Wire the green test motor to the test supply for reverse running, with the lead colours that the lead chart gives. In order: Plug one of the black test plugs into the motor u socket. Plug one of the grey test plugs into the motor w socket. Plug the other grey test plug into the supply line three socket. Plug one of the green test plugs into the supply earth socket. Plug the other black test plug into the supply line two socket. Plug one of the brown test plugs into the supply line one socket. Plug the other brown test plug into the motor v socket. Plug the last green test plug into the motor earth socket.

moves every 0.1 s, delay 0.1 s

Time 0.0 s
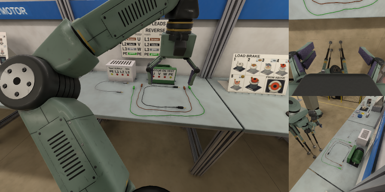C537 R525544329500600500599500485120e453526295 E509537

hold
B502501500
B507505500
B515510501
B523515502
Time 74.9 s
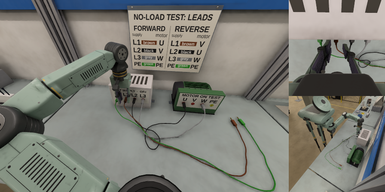C540 R476592355500600500599500488034e427551282 E507540

R541494489e510488511
R555498491e517486521
R561499491e521487527
R564500492499501499500e525486530
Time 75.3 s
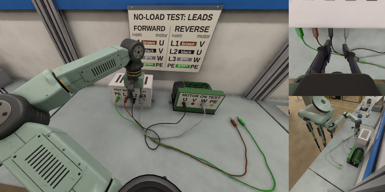C540 R495589350499600500599501488034e431546286 E507540

R563500492e528491533
R564500491e530502540
R565500491e535502540
R566500492e541501540
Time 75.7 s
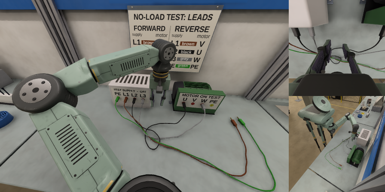C540 R523589346500600499599500487034e443543301 E507540

R565499492e544505539
R565499492
R565500492
R564500491e554499526
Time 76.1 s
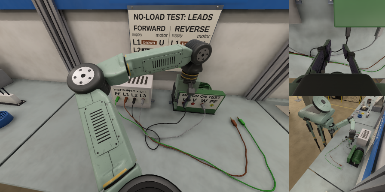C540 R551588343499600499599500487034e463543317 E507540

R564500491e557508526
R563501492
R565500492
R563499492
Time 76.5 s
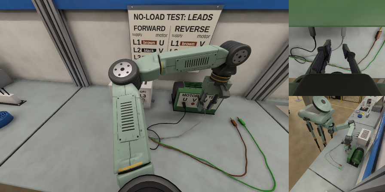C540 R579589339499600499599500487034e488544328 E507540

R564500492
R565501492500501499500
R562505492
R555512494
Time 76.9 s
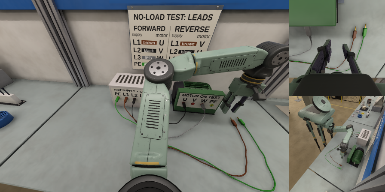C540 R607589335499600498599500487034e515543329 E507540

R541519496
R526526497
R512524500
R504516501
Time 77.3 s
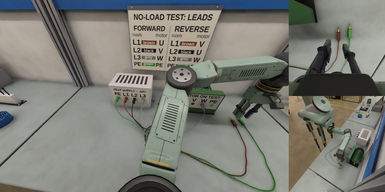C540 R622598333499600499599500487034e533548327 E507540

R501508501
hold
hold
hold
hold
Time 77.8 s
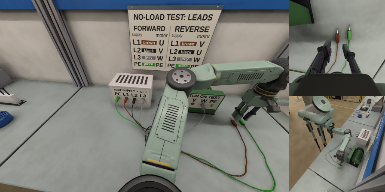C540 R623601334500600499599500487034e534550328 E507540

R500504501
R500510501500499500494
R501517502
R502520502501499500500
